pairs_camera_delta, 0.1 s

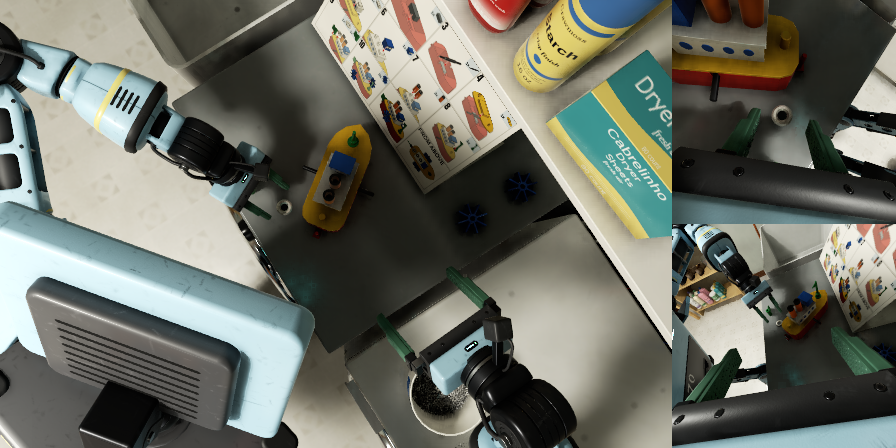R 116 105 745, -51 -56 65, 83 -52 21, 110. L -120 -47 1026, 50 38 78, -52 85 -8, 56. Base. Camera 1069, 0 -8 -100

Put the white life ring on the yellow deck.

R: position x=+0 y=+0 z=+0 | L: position x=+9 y=+7 z=+18 rotation rx=+0.0 ry=+0.1 rz=+0.0 | base forward=+0 left=+0 turn_left=+0.0
